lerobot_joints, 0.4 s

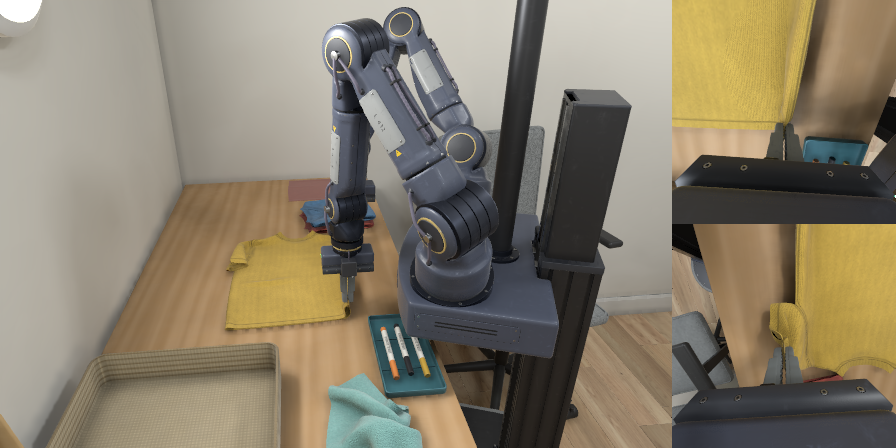R joints 11 33 9 129 -57 30 -61, 344 -213 861, 0 0 -100, 94 35 0, 4. L joints -40 49 -20 135 -26 8 -18, 285 92 832, 0 0 -100, -94 -35 0, 2. Torso joints 548. Base. Camera 46 1000 1473, 25 -86 -44, -96 -27 -2
{"right_j1.pos": 10.9, "right_j2.pos": 32.8, "right_j3.pos": 9.0, "right_j4.pos": 128.6, "right_j5.pos": -57.0, "right_j6.pos": 30.2, "right_j7.pos": -60.9, "right_grip.pos": 4, "left_j1.pos": -39.6, "left_j2.pos": 48.5, "left_j3.pos": -19.7, "left_j4.pos": 134.7, "left_j5.pos": -26.3, "left_j6.pos": 7.9, "left_j7.pos": -18.0, "left_grip.pos": 2, "t1.pos": 548.0, "forward.pos": 0.0, "left.pos": 0.0, "turn_left.pos": 0.0}

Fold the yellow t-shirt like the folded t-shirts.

{"right_j1.pos": 12.0, "right_j2.pos": 31.9, "right_j3.pos": 13.6, "right_j4.pos": 122.7, "right_j5.pos": -49.8, "right_j6.pos": 36.8, "right_j7.pos": -67.3, "right_grip.pos": 0, "left_j1.pos": -36.5, "left_j2.pos": 46.3, "left_j3.pos": -18.7, "left_j4.pos": 132.8, "left_j5.pos": -27.1, "left_j6.pos": 11.4, "left_j7.pos": -20.1, "left_grip.pos": 0, "t1.pos": 548.0, "forward.pos": 0.1, "left.pos": 0.0, "turn_left.pos": 0.0}
